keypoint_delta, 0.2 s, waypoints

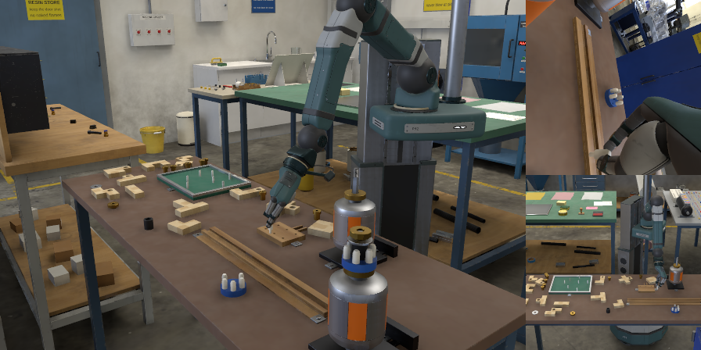R 11 480 1160, -39 91 16, -37 0 -93, 1, tips 15 34 124, 16 55 125, 7 45 63. Base. Camera 569, -1 29 96, 100 2 0

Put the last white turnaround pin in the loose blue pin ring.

R431490372496500492500500500t501512496i502489496m500500500 B500500500
